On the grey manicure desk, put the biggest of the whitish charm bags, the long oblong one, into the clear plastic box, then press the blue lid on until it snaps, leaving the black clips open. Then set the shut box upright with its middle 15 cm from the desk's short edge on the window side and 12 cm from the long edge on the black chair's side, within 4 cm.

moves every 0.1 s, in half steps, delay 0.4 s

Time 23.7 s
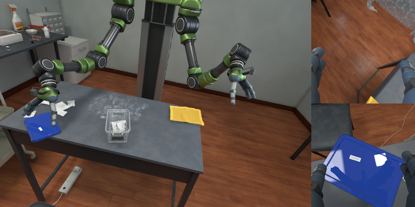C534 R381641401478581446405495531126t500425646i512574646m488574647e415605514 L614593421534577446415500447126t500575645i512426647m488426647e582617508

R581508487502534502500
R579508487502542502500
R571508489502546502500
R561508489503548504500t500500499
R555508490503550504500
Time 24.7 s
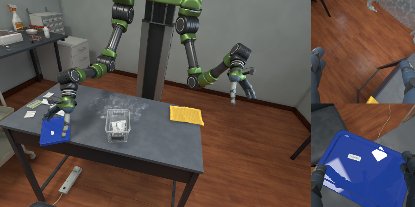C534 R400645397460581457423496563126t500425645i512574646m488573647e430611515 L614593422534577446415500447126t500575645i512426647m488426647e582617508

R529504494502538502500
R520486498t500499500
R511468502502506502500
R501462506501484504500
R498466511499468504500
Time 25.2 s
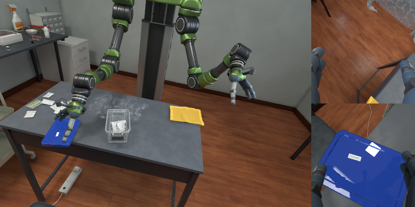C534 R408645395448581472448496586126t500425646i512574646m488574647e438609511 L614593422534577446415500447126t500575645i512426647m488426647e582617508

R498478513496458503500
R496484511496452503500
R498488509496450503500
R496488509496450503500
R498488509496452503500
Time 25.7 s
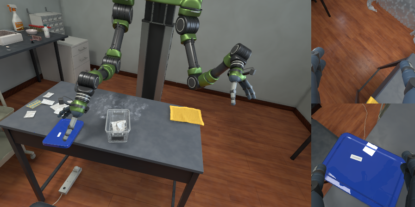C534 R411641395446580474450495586126t500424646i512574646m488574647e439608510 L614593421534577446415500447126t500575645i512426647m488426647e582617508

R496486509494452503500
R496488509496452503500
R496488509496452503500
R496488509496450503500
R496486509496450503500
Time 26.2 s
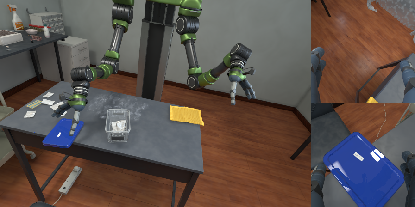C534 R411638396457578455424495565126t500424646i512574646m488574647e435613516 L614593421534577446415500447126t500575645i512426647m488426647e582617508

R496486509496450503500
R495488507496452503500
R495490507496458501500
R497492507496464501500
R497492505498476500500
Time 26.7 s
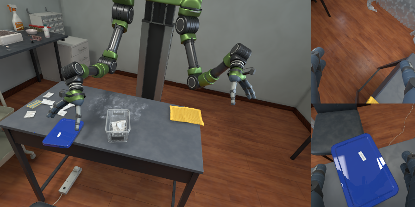C534 R410636397473576441406494535126t500424646i512574646m488574647e430613518 L614593421534577446415500447126t500575645i512426647m488426647e582617508

hold
hold
hold
hold
R499514494
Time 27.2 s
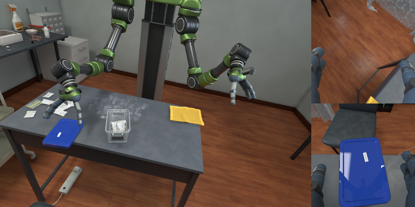C534 R410634398491574433400493507126t500424646i512574646m488574647e425611517 L614593421534577446415500447126t500575645i512426647m488426647e582617508

R500528488
R499542482500502500500
R499546482
R498546488
R499542494
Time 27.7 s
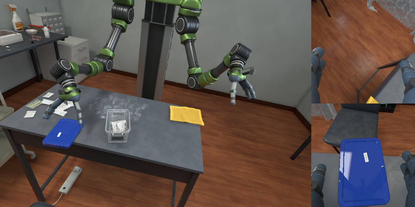C534 R410635398492574433400493505126t500424646i512574646m488574647e424610516 L614593421534577446415500447126t500575645i512426647m488426647e582617508

R500536500
R500530502
R500520502
R500510502
hold
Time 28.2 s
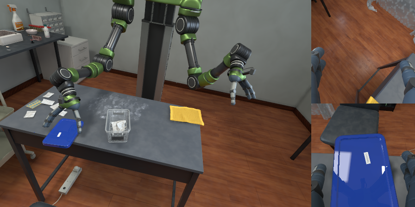C534 R410644395491574434400493506126t500424646i512574646m488574647e424609515 L614593421534577446415500447126t500575645i512426647m488426647e582617508

hold
hold
R498498502
Rt500509500i500491500m500491500
Rt500512500i500488500m500488500
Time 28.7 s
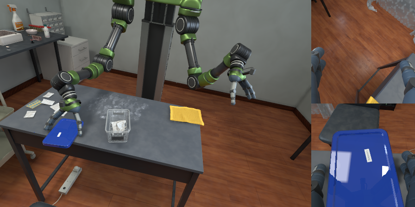C534 R410647395491574434400493506126t500424646i512574646m488574647e425610515 L614593421534577446415500447126t500575645i512426647m488426647e582617508

Rt500511500i500488500m500489500
Rt500503500i500499500m500501500
Rt500509503i500495502m500493503
Rt500519504i500487503m500483504
Rt500524504i500481503m500476504
Rm500475503
Rt500522501i500490500m500471503
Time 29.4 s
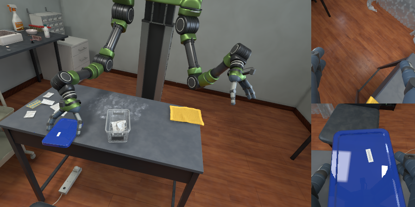C534 R410648395491574434400493506113t500435646i512562647m488567647e425610515 L614593421534577446415500447126t500575645i512426647m488426647e582617508

Ri500494499m500469502
R498486502t500521500i500496499m500468502
R500464502t500521500i500497499m500467502
R507436503t500515500i500503499m500475503
R517412505500498500500t500508500i500508499m500480503
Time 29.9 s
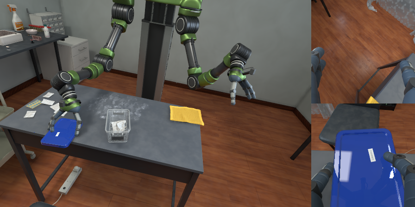C534 R410647395491574433400493506098t500441648i512543650m488569646e425610515 L614593421534577446415500447126t500575645i512426647m488426647e582617508

R536396509500494500500t500504500i500512499m500483503
R557388514500490500500t500502501i500512500m500486503
R583400517500488500500t500502501i500510500m500489503
R606426523500486500500t500502501i500506499
R623454526500486500500t500508502i500499500m500486503
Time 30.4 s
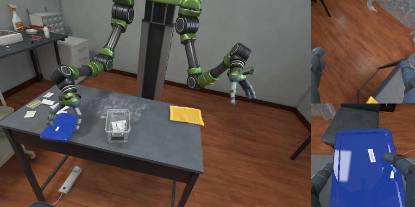C534 R412637395492574433400493505100t500439646i512545648m488568645e425609514 L614593421534577446415500447126t500575645i512426647m488426647e582617508

R633478528500486500500t500517502i500492500m500480502
R637492527500488500500t500526502i500485501m500475503
R640500529500486498500
R636502529500488498500t500521501i500493500m500474502
R633502528500488498500t500513501i500502499m500477502
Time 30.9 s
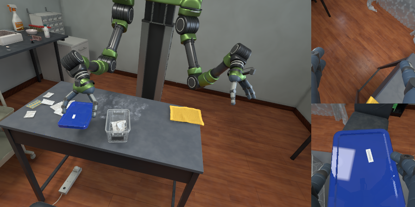C534 R431621398497574433400493496107t500436646i512554648m488565647e431610514 L614593421534577446415500447126t500575645i512426647m488426647e582617508

R619500525500488500500t500507501i500507499m500480503
R595500521500490500500t500505501i500510499m500483503
R562500515t500504501i500509500m500485503
R532500510t500503500i500507499m500487502
R511498506500498498500t500503500i500505499m500489502
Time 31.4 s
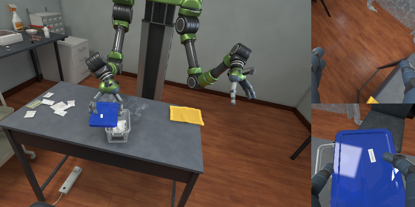C534 R460621404503574433401493488098t500440646i512543648m488568645e442614517 L614593421534577446415500447126t500575645i512426647m488426647e582617508

Rt500507501i500501500m500485503
Rm500487502
Rm500488502
R498500500
R500514498500500502500
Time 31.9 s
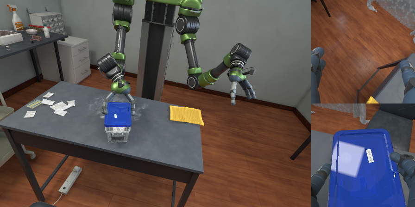C534 R470621406506574433401493484107t500436645i512554647m488565645e447615518 L614593421534577446415500447126t500575645i512426647m488426647e582617508

R500530498500498502500
R500538498
R498538500
R498532500
R498528502
R498526502
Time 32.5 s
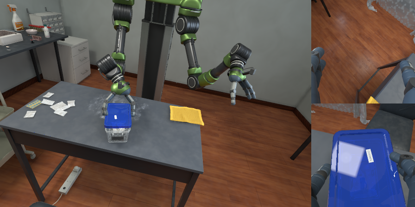C534 R471623405506574433402493484106t500436645i512554648m488565646e447616519 L614593421534577446415500447126t500575645i512426647m488426647e582617508

R500524500
R498526500
R498528500
R498528500
R498524500i500501500m500490502
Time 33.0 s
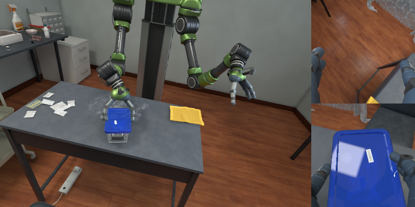C534 R471630405506574433402493483106t500436645i512554648m488565646e447617520 L614593421534577446415500447126t500575645i512426647m488426647e582617508

R496514501t500506502i500501500
R496502503i500502500m500490502
R496492503t500504501m500491502
R496482503t500505501
R501476504t500507501i500501500m500489502
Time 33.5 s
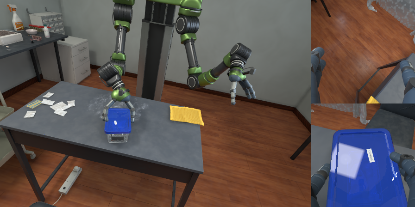C534 R471631405505573432402491483106t500437645i512554647m488567645e447617521 L614593422534577445415500447126t500575645i512426647m488426647e582617508

R507470503t500508501i500499500
R516474501t500509502m500488503
R520480500
R516488499t500507501
Rm500488502
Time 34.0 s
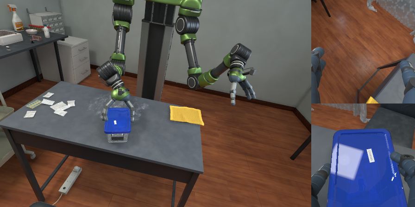C534 R471630405506575434402492483107t500437645i512555647m488567645e447617520 L614593421534577446415500447126t500575645i512426647m488426647e582617508

R502496502t500508501m500487502
hold
Rt500507501m500488502
Ri500501500m500489502
R500498502t500506501m500490502
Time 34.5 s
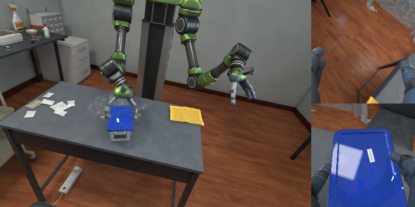C534 R474626404506575434402493483106t500438645i512554647m488567645e448616519 L614593421534577446415500447126t500575645i512426647m488426647e582617508

R516492499t500505501i500502500
R538484495
R570480491498500502500i500501500
R597480486t500507501i500499500m500489502
R621486483
R630490480
R637496480498500500500
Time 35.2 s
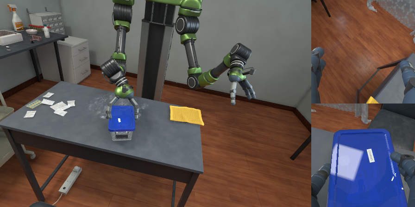C534 R476625404506574434402493483107t500437645i512555647m488567645e449615518 L614593421534577446415500447126t500575645i512426647m488426647e582617508

R637498480t500506501i500501500
R639498480496500501500m500490502
R637498480t500505501
R631502484
R621510485498500502500
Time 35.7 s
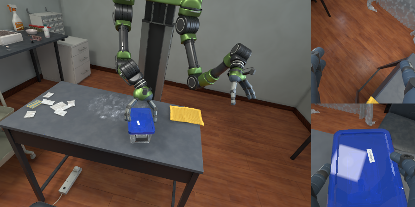C534 R500623400505574433402491483106t500437645i512554647m488567645e460609513 L614593421534577446415500447126t500575645i512426647m488426647e582617508

R601520487t500506502
R578530492
R550534495t500507502
R526532499t500509501i500498500m500488502
R510522500t500512502i500496501m500486503
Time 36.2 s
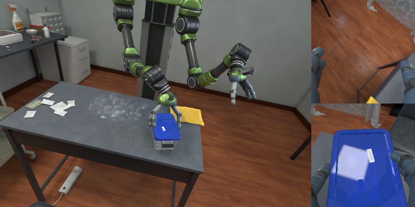C534 R528624395504573432402490484107t500437645i512555647m488567645e474599508 L614593421534577446415500447126t500575645i512426647m488426647e582617508

Rm500485503
Rt500510502m500486503
Rt500508501i500500499
hold
Ri500501500m500486503
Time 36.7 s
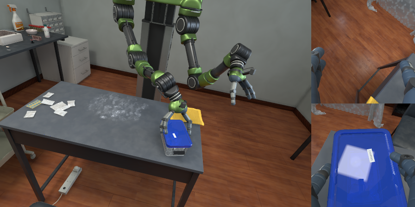C534 R539631393503573432402489484105t500438645i512553647m488567645e480593506 L614593421534577446415500447126t500575645i512426647m488426647e582617508

Rt500505501m500491502
Rt500501500i500500501m500498500
Rt500499500m500501500
Rt500498500i500502500m500502500
Rt500496501i500503500m500503501
Rt500495501i500508500m500504501
Rt500489500i500519499m500505501
Ri500520498m500502501
Ri500518497m500499502
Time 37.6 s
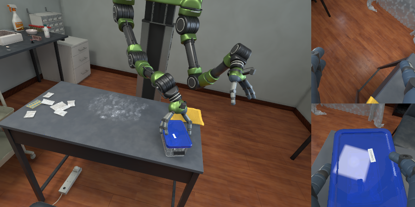C534 R539631393504573432402490484107t500437645i512553648m488570644e480593506 L614593421534577446415500447126t500575645i512426647m488426647e582617508

Ri500516495m500495503
R498490502i500505498
R499472504i500497501m500495502
R498448509i500494502
R495426515
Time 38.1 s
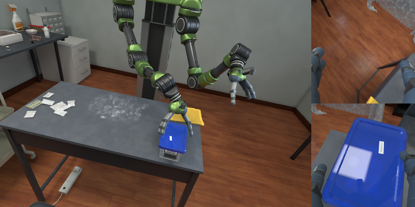C534 R539631393503573432402489484126t500425645i512573647m488578645e481593506 L614593421534577446415500447126t500575645i512426647m488426647e582617508

R487416529m500500499
R473418554m500501499
R461426576
R452434592
R450444593m500501500
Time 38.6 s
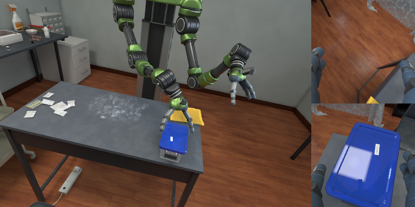C534 R539625394504573432402490484126t500425645i512575646m488573647e480593506 L614593421534577446415500447126t500575645i512426647m488426647e582617508

R458456579500500500500
R468470559
R482482534
R491492516
hold
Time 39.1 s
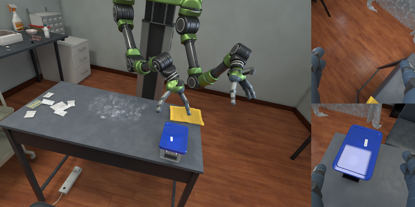C534 R532610408504573432402490483126t500425645i512574646m488574646e477604513 L614593421534577446415500447126t500575645i512426647m488426647e582617508

hold
hold
hold
hold
hold
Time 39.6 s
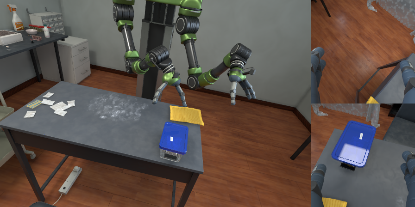C534 R528606415504573432402490483126t500425645i512574646m488574646e475608517 L614593421534577446415500447126t500575645i512426647m488426647e582617508

hold
hold
hold
hold
hold
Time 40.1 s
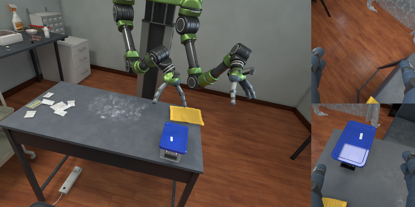C534 R528606415504573432402490483126t500425645i512574646m488574646e475608517 L614593421534577446415500447126t500575645i512426647m488426647e582617508

hold
hold
hold
hold
hold
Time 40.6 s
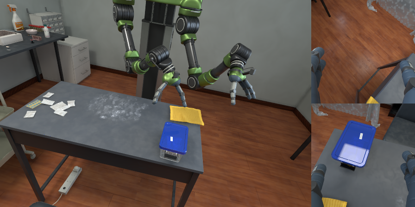C534 R528606415504573432402490483126t500425645i512574646m488574646e475608517 L614593421534577446415500447126t500575645i512426647m488426647e582617508

done
